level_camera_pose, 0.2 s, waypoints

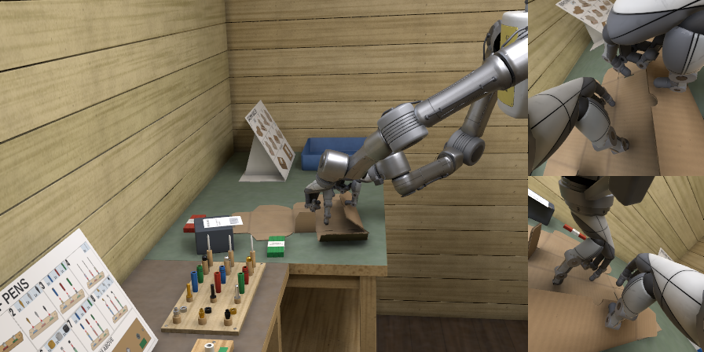R 220 666 1998, -38 90 22, -78 -44 45, 23, tips 15 24 122, 17 78 124, 7 47 81, -11 43 72. L 152 702 1948, -1 100 -1, 44 0 -90, 48, tips 11 -7 134, 15 -97 135, 6 -47 78, -11 -44 69. Base. Camera 720, -1 27 96, 100 5 0
R555666749462590522422456545023t500500500i500500500m500500500r500500500 L538676737499600499544500410048t500500500i500500500m500500500r500500500 B500500500

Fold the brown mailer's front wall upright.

R555668749462590522422456545025t500498503m500500501 L539678737500600500544500410047i502502500r500500501
